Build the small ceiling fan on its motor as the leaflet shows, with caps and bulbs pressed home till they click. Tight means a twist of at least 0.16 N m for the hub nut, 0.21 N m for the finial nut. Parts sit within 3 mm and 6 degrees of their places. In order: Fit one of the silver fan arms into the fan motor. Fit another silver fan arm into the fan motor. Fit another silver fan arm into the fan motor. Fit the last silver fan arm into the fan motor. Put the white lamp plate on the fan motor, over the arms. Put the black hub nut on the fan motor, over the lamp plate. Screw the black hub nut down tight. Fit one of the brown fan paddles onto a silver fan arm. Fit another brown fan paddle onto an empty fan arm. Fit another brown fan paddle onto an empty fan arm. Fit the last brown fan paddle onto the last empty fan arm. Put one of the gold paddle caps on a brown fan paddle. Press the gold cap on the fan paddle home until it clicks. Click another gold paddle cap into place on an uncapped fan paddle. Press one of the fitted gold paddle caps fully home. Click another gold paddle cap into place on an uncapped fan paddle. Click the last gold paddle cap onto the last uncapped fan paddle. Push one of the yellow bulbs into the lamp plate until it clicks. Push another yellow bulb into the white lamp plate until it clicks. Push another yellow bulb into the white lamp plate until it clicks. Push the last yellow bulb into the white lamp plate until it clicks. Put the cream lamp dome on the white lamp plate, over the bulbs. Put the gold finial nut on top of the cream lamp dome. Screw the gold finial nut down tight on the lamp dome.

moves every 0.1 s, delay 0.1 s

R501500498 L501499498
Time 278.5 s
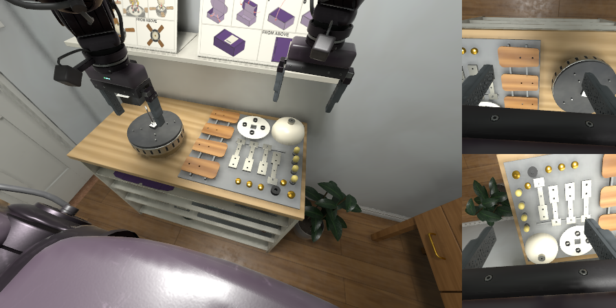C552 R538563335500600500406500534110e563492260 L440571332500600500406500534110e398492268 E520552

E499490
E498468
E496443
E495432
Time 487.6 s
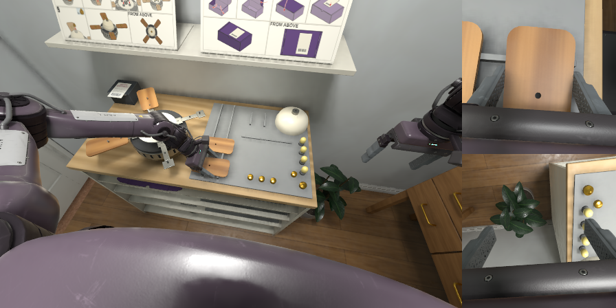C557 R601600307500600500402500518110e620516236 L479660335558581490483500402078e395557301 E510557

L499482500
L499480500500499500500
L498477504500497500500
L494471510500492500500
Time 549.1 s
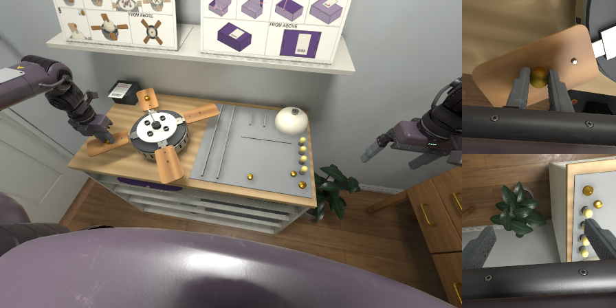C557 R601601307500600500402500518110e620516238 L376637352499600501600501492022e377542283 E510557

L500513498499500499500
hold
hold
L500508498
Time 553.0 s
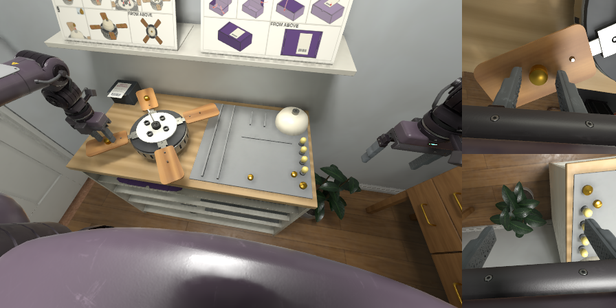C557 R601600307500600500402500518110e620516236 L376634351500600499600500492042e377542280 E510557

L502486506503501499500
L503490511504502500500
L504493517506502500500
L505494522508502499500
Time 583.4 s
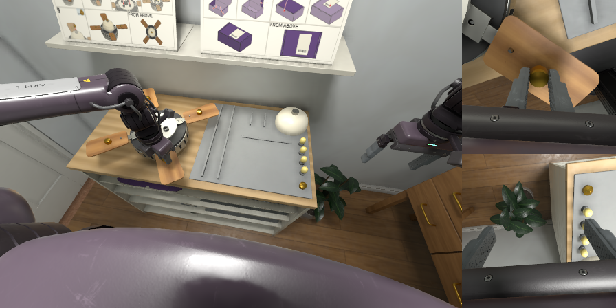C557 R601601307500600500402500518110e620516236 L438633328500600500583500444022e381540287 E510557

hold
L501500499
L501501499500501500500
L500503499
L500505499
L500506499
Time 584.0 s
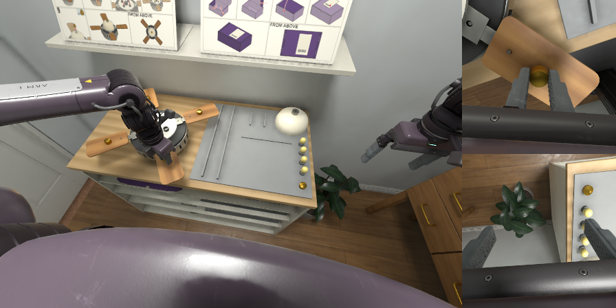C557 R601601307500600500402500518110e620516236 L438634328500600500582500443022e382540288 E510557

L500505499
hold
hold
L499500498
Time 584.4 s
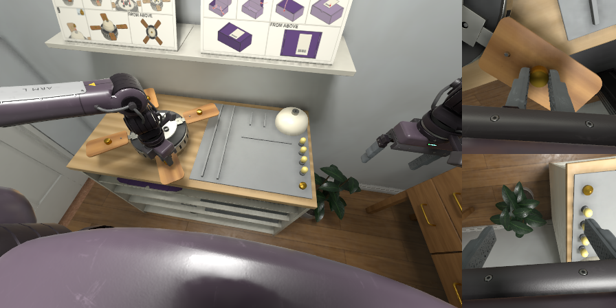C557 R601601307500600500402500518110e620516236 L438636328500600500582500443022e382541288 E510557

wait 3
L500500499
L500501499
hold
hold
L500503499
L500505499
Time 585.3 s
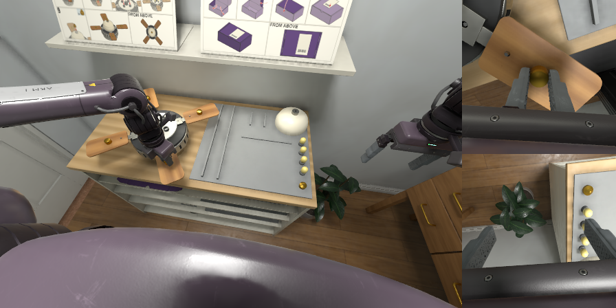C557 R601601307500600500402500518110e620516237 L438636328500600501582500443022e382541288 E510557

L500507499
L499509499
L499511499
L499512498
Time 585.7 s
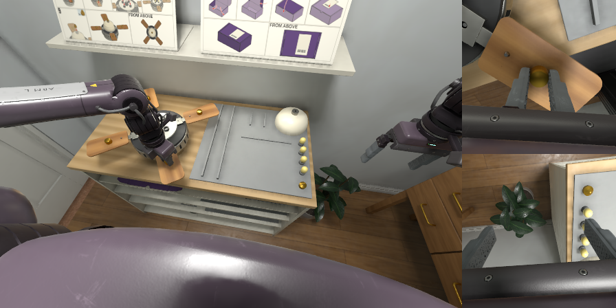C557 R601601307500600500402500518110e620516237 L438637329500600501582501443022e382541289 E510557

L499513498
hold
hold
L499511498
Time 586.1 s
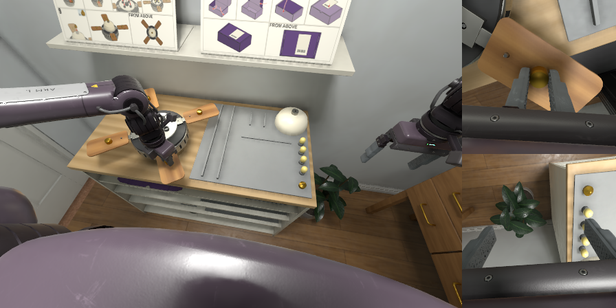C557 R601601307500600500402500518110e620516238 L438637329500600501582501443022e382541290 E510557

hold
hold
L499507498
L499503498
L499499498
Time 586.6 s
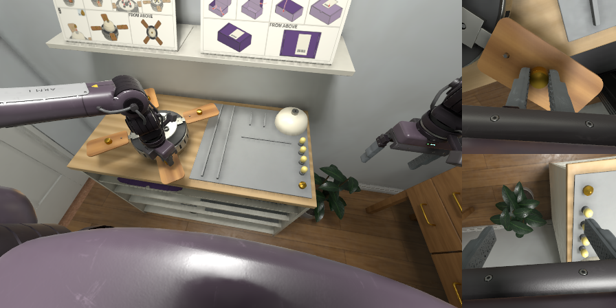C557 R601601307500600500402500518110e620516238 L438637329500600501582501443022e382541290 E510557

L499496498
hold
L500497499
L500497499
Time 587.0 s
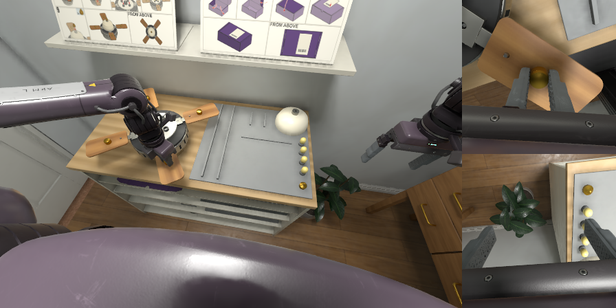C557 R601601307500600500402500518110e620516236 L438636328500600500582500443022e382541288 E510557

hold
hold
L500499499500500500500
hold
hold
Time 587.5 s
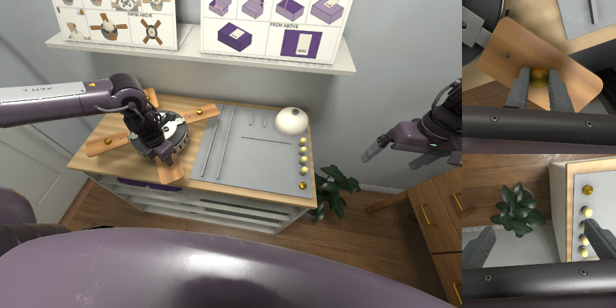C557 R601601306500600500402500518110e620516236 L438636328501600500582499443022e382541288 E510557

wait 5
L500499499500500500520
hold
hold
hold
hold
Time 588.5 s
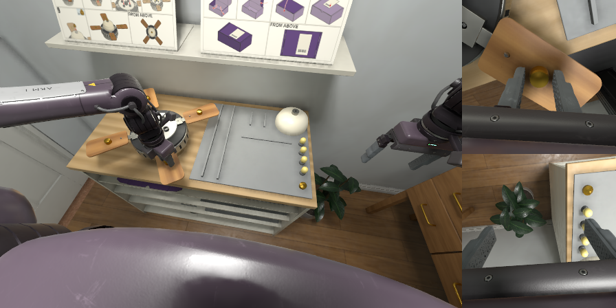C557 R601601307500600500402500518110e620516236 L438636328501600500582499443040e382541288 E510557

hold
L499499499
L499493499
L500488499501500501500
L503486499
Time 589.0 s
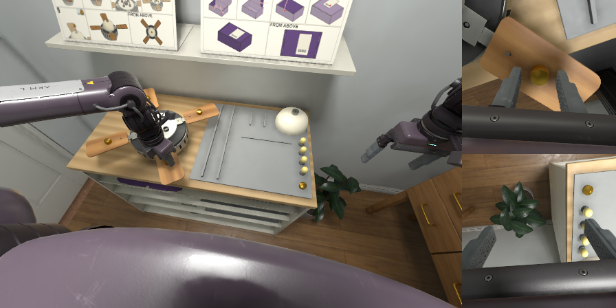C557 R601601307500600500402500518110e620516236 L438634328500600500582500443042e382541288 E510557

L507487499500502500500
L511490500500503500500
L515492501500504500500
L519491501499505500500e516488516
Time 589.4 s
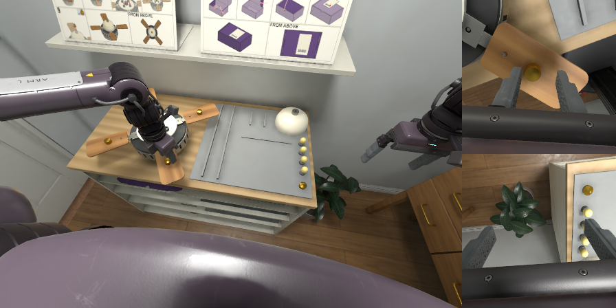C557 R601601307500600500402500518110e620516237 L442629328500600500580500440042e383539289 E510557

L524489501499506501500e521483520
L536488502499508501500e530483526
L548490503499510500500e540479530
L555497504500509500500e550484532
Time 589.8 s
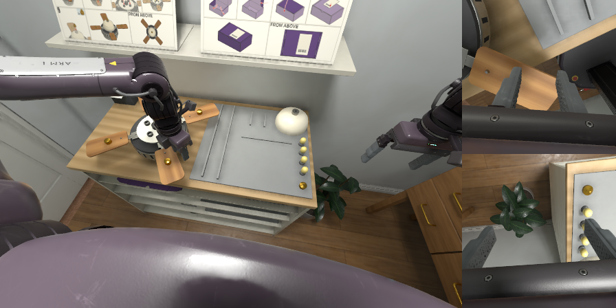C557 R601601307500600500402500518110e620516237 L456625330499600499573500432042e392533298 E510557

L559504504500508500500
L559513502500508500500
L558517501501508499500
L557521501501508499500
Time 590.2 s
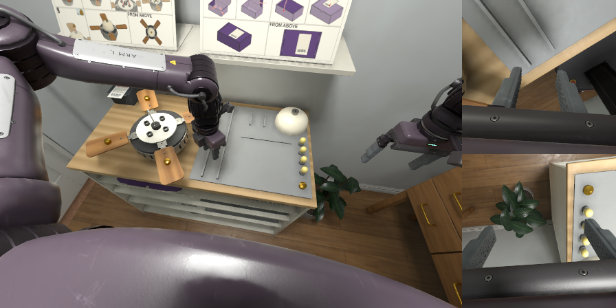C557 R601601306500600500402500518110e620516236 L482628331498600499564500423042e415529311 E510557

L555522501501509499500
L550521500501509499500e552514508
L543518501501508498500e544511503
L529513501501506499500
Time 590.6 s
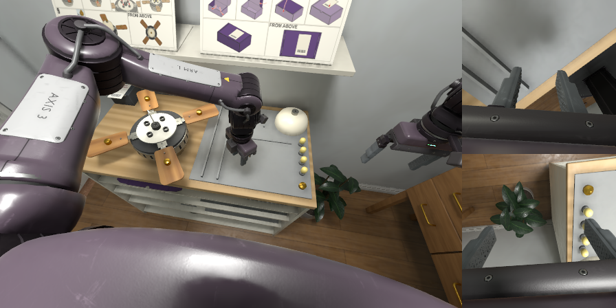C557 R601601306500600500402500518110e620517236 L506638332499600500553500415042e438536317 E510557

L515508500
L505502499500501499500
L500500499
hold
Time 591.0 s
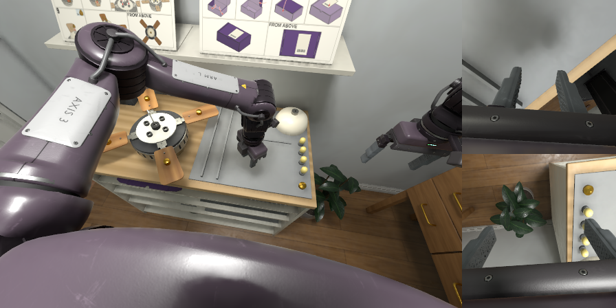C557 R600601306500600500402500518110e619516236 L512641333500600500549500413042e448538317 E510557

hold
B500499500
B501493498
B502482496
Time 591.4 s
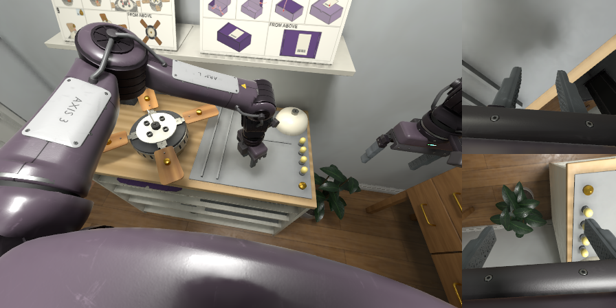C557 R601601306500600500402500518110e620516236 L513641333500600500549500413042e448538317 E510557

B504470493
B505460491
B505453489
B505450488
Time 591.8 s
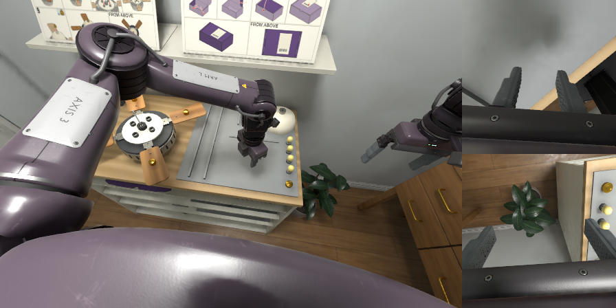C557 R601601306500600500402500518110e618516237 L513641333500600500549500413042e446538317 E510557

B505451488
B505455489
B504462491
B503472493
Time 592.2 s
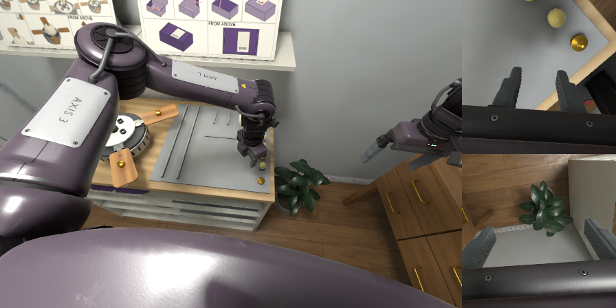C557 R600601306500600500402500518110e616516237 L512641333500600500549500413042e444538317 E510557

B502483496
hold
hold
hold
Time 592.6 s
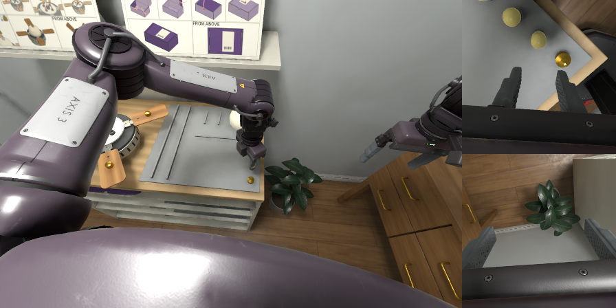C557 R599601307500600500402500518110e618516237 L511641333500600500549500413042e445538317 E510557

hold
hold
hold
hold
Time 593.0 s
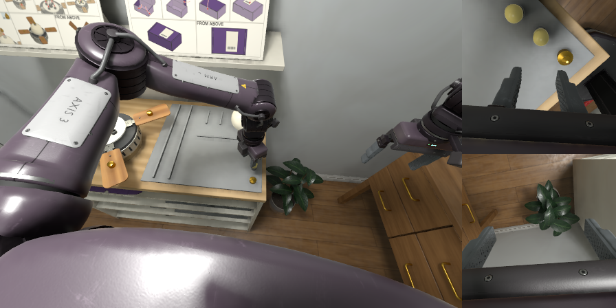C557 R601601306500600500402500518110e620516236 L513641333500600500549500413042e448538317 E510557

hold
hold
R498499499 L501502501
L506505503
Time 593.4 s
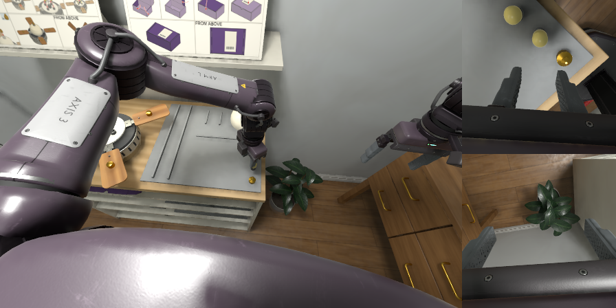C557 R601601306500600500402500518110e620516236 L512641333500600500549500413042e448538317 E510557

L510510505
L513512507
L510510507
L506507505
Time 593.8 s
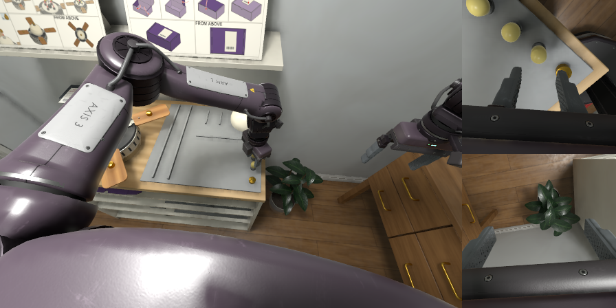C557 R601601306500600500402500518110e619516236 L517646336500600500549500413042e453541317 E510557

hold
L499500499
hold
hold
